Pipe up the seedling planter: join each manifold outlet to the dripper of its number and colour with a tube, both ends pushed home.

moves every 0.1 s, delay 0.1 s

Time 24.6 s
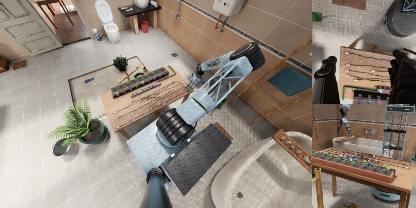C561 R607740443500600500421500439152t500408676i530590678m500590678r470590678e613587364

hold
R499500500
R498500501 B500500498
R497500501 B500500495
R496500501500499500500 B500500492
R495499502 B500500490
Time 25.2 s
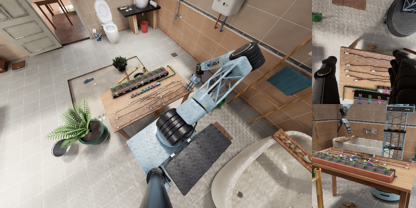C561 R607740443500600500421500439152t500408676i530590678m500590678r470590678e613587364

R492499503500499500500 B500500489
R489500505500498500500 B500500487
R487500506500497500500 B500500485
R485500506500497500500 B500500482
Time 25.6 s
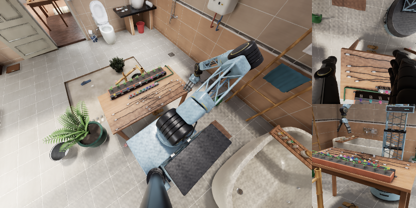C561 R603740445500600500422500437152t500408676i530590678m500590678r470590678e611586366

R483500506500497500500 B500500481
R481500507500497500500 B500500480
R478499509500497500500 B500500479
R476499509500496500500 B500500477
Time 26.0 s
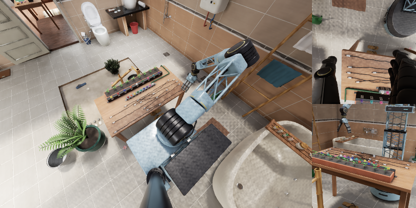C561 R596740448500600500425500434152t500408676i530590678m500590678r470590678e608586370

R475500509500496500500 B500500476
R473500508500496500500e491502510 B500500476
R472500508500496500500 B500500475
R470500508500495500500 B500500475
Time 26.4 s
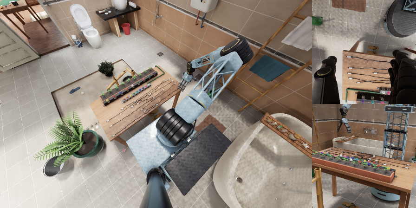C561 R585740451500600500429500429152t500408676i530590678m500590678r470590678e603587374

R470500508500495500500 B500500475
R469500508500495500500 B500500476
R470499507500495500500 B500500476
R469499507500495500500 B500500476
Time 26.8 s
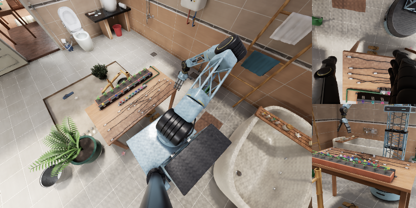C561 R573740455500600500434500425152t500408676i530590678m500590678r470590678e597587380

R470500506500495500500 B500500477
R471500505500495501500 B500500478
R472500504500496501500e490502508 B500500480
R473500504500496500500e489502508 B500500481
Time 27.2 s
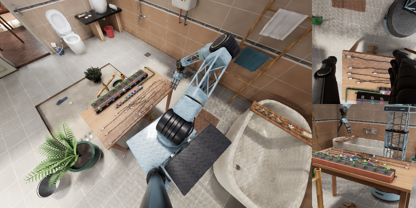C561 R560740457500600499440499420152t500408676i530590678m500590678r470590678e591587384

R473500504500496500500 B500500483
R474500503500496500500 B500500485
R477499502500497500500 B500500487
R480499502500497500500 B500500488
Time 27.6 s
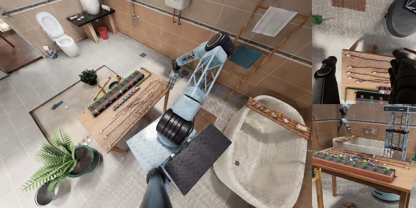C561 R550740459500600499444500417152t500408676i530590678m500590678r470590678e586587388

R483500501500497500500 B500500490
R486500501 B500500493
R487500501500498500500 B500500496
R490499500
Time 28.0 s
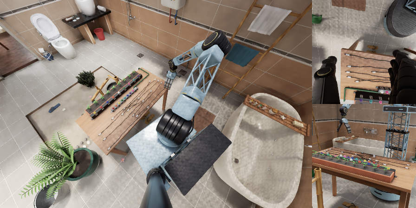C561 R543740459500600499447500415152t500408676i530590678m500590678r470590678e582587390

R494500499
R498500498501499500500 B503500500
R501500496 B505500500
R502500494 B508500500
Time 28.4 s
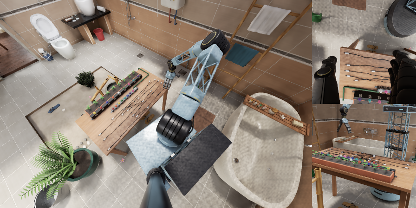C561 R540740459500600500449500414152t500408676i530590678m500590678r470590678e581586391

R504500493 B509500500
R507499491 B512500500
R509500489 B513500500
R509500489e510498493 B515500500
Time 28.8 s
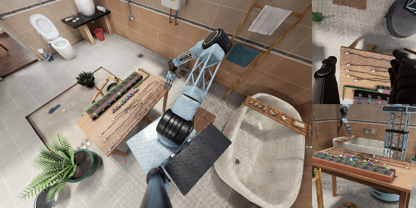C561 R543739456500600500449500414152t500408676i530590678m500590678r470590678e582584389

R509500488e511499493 B515500500
R510500487e509496493 B516500500
R510500487e506494494 B516500500
R509500488 B516500500
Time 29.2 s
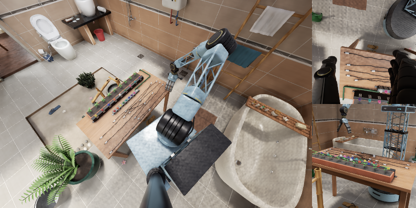C561 R547740451500600500449500414152t500408676i530590678m500590678r470590678e586583386

R509500489 B515500500
R509499489 B515500500
R507499489 B513500500
R506500491 B511500500
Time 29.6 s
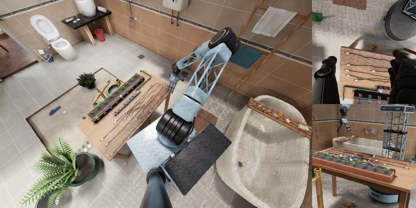C561 R550740446500600500449500414152t500408676i530590678m500590678r470590678e588581384

R505500492 B509500500
R505500494 B508500500
R503500496 B505500500
hold
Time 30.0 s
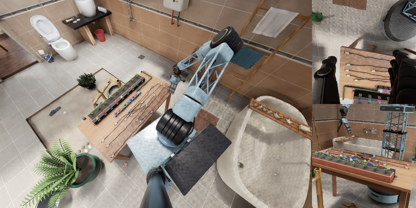C561 R552740443500600500449500414152t500408676i530590678m500590678r470590678e589579383

hold
hold
hold
hold
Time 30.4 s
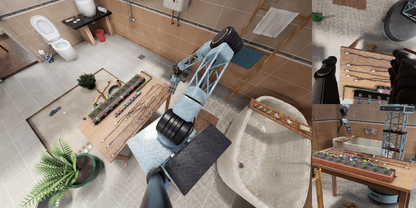C561 R553740443500600500449500414152t500408676i530590678m500590678r470590678e589579383

hold
R500499499e500501498
Re500502497
hold
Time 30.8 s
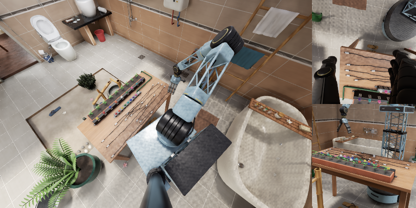C561 R553739443500600500449500414152t500408676i530590678m500590678r470590678e589578382

Re501502496
Re501504496
Re501505495
Re501503495
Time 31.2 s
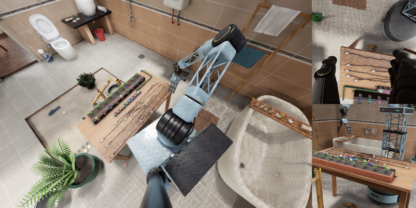C561 R553735443500600500449500414152t500408676i530590678m500590678r470590678e590575381

Re501504495
Re501504494
Re501506493
Re501506492
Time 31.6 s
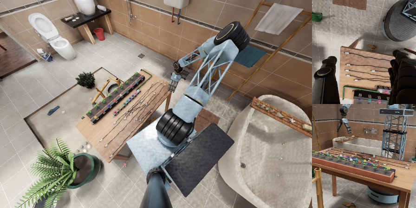C561 R553729443500600500449500414152t500408676i530590678m500590678r470590678e590571379

Re501506492
R500499500e501506492
Re501507491
Re501508491
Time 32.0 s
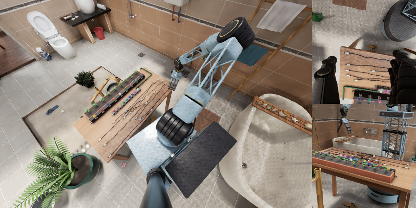C561 R553722443500600500449500414152t500408676i530590678m500590678r470590678e590566375

Re501508491
Re500508491
Re500508490
Re500509490
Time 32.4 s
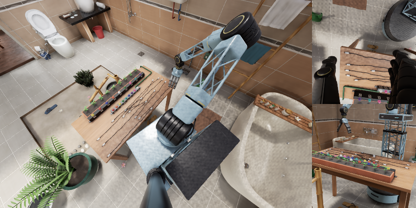C561 R553713443500600500449500414152t500408676i530590678m500590678r470590678e590560372

Re500509490
Re500509490
Re500510490
Re500510490
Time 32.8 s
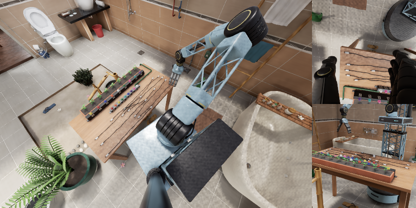C561 R553704443500600500449500414152t500408676i530590678m500590678r470590678e590555367

Re499510490
Re499510490
Re499510490
Re499510490
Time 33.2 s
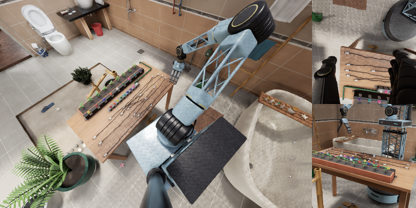C561 R553695443500600500449500414152t500408676i530590678m500590678r470590678e590550363

Re499511490
Re499511490
Re498511490
Re498511490
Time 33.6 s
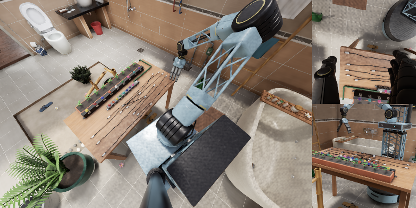C561 R553686443500600500449500414152t500408676i530590678m500590678r470590678e589545359

Re498512490
Re498512490
Re498512490
Re498512491
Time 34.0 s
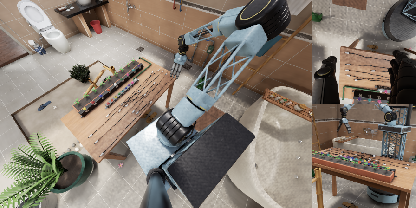C561 R553677443500600500449500414152t500408676i530590678m500590678r470590678e588541355

Re498512491
Re497512491
Re497512491
Re497513491
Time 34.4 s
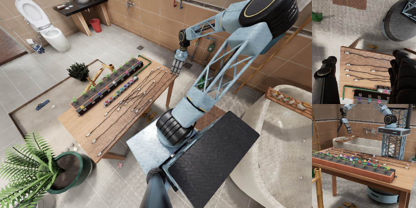C561 R553668443500600500449500414152t500408676i530590678m500590678r470590678e587537351

Re497513491
Re497513491
Re497513492
Re497511493
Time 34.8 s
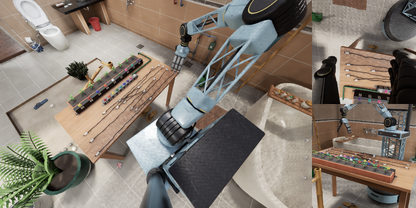C561 R553659443500600500449500414152t500408676i530590678m500590678r470590678e586533347

Re498509494
Re498508495
Re498508496
R500501499e498508496
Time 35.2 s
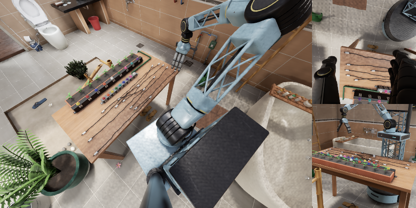C561 R553653443500600500449500414152t500408676i530590678m500590678r470590678e585531344

R500501499e499507497
Re499506498
hold
Re499504498
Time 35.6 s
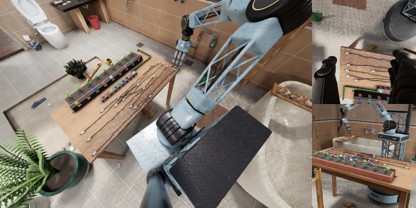C561 R553649443500600500449500414152t500408676i530590678m500590678r470590678e584530343

hold
hold
hold
hold
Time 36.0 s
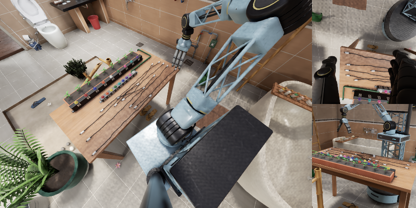C561 R553648443500600500449500414152t500408676i530590678m500590678r470590678e584530342

hold
Ri500507497r500507497
Ri500517491r500517491
Ri500523487r500523487
Ri500522486r500522486
Ri500516489r500516489
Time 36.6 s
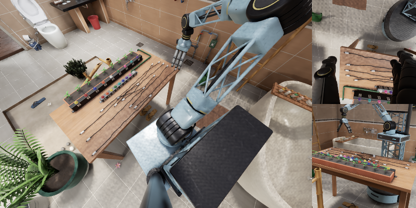C561 R553648443500600500449500414152t500408676i530604671m500590678r470604671e584530342

Ri500511492r500511492
Ri500507495r500507495
Ri500505496r500505496
R497499499t500502500m500498500
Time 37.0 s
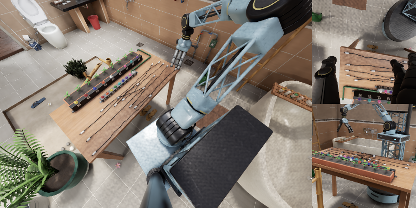C561 R553648443500600500449500414152t500407676i530622659m500590678r470622659e584530342

R486493494t500506500i500502498m500495500r500502498
R471488488500499501500t500509500i500501499m500492500r500501499
R456488481501497503500t500509500m500493500
R447492477502496504500t500511503i500497503m500482504r500497503e487488487
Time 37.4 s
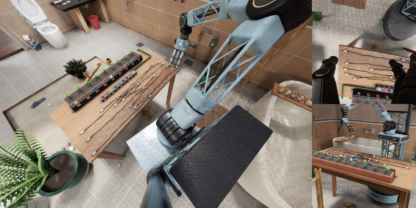C561 R547645440499600500449500414149t500413676i530624657m500585679r470624657e581527341

R442496474502496506500t500498500i500501500m500500499r500501500
R440498474502495507500t500499499m500500499
R441499474502495507500t500500498i500501499r500501499
R441500474502495508500t500504500m500492501
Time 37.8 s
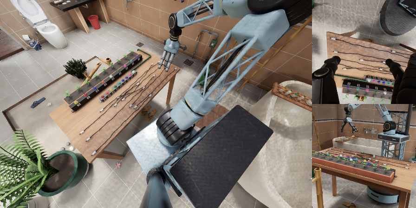C561 R524642430493600503454500411138t500417677i530625657m500578679r470625657e575521336

R440500474502494508500t500522504i500497502m500465503r500497502
R441500475502494508500t500500499i500503497m500501499r500503497
R441502475502494508500m500510498
R441505474502494509500t500491497i500505496r500505496
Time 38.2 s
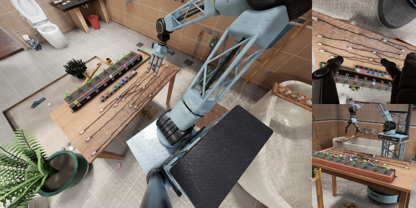C561 R499642420483598506461499408107t500428679i530619662m500559681r470619662e570518334

R441509475502493509500i500505496r500505496
R442515476502493509500
R445523477502494509500i500501499r500501499
R449529477502494509500i500501499r500501499
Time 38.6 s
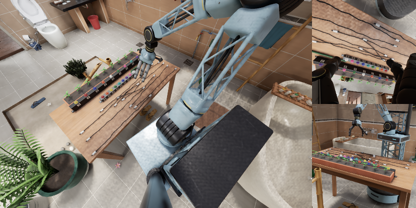C561 R475646409472596507470498405135t500420676i530624658m500578678r470624658e566518339

R454534480503495508500e486512533
R459537483503495507500i500502498r500502498
R466538485502495507500
R472537488501496506500e483517534
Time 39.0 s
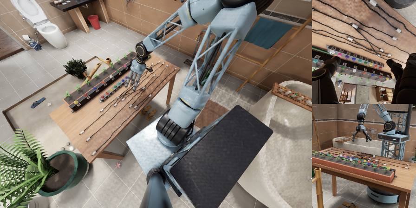C561 R455660401462592508477499403135t500420676i530623659m500578678r470623659e559523351

R476536490501497505500e478516531
R479534491502497504500i500503497r500503497
R482531492502497504500
R485528493501498503500
